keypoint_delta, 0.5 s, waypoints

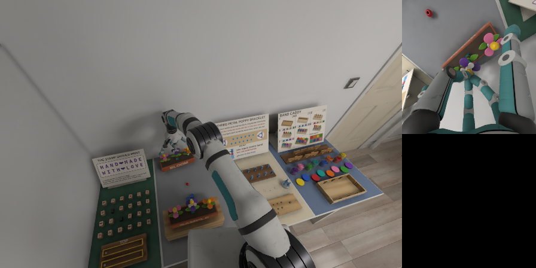R -166 825 671, 0 100 0, -29 -1 96, 2, tips 0 -8 143, 97 -32 142, 6 7 144, -6 8 145, -92 -30 143. Base. Camera 1009, 0 72 69, 100 0 0

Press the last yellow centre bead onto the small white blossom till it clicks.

R500510498499500504501500496t500499501i509497493m499500500r501500500l490497495 B500500500
